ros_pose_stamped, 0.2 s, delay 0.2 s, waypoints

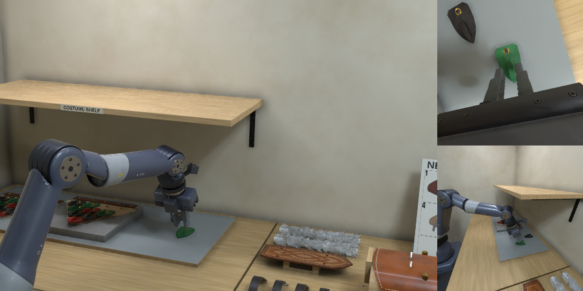R 636 -205 52, 40 -2 -92, -6 -100 0, 21. Base. Camera -804 -773 684, 92 30 -25, 31 -95 3
pose: {position: {x: 0.6365, y: -0.2048, z: 0.0519}, orientation: {x: 0.978, y: -0.028, z: 0.206, w: 0.006}}
gripper: {position: 0.0208}
base: {forward: 0.0000, left: 0.0000, turn_left: 0.000}

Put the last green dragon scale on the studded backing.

pose: {position: {x: 0.6362, y: -0.2043, z: 0.0439}, orientation: {x: 0.978, y: -0.027, z: 0.208, w: 0.003}}
base: {forward: -0.0006, left: -0.0006, turn_left: -0.001}
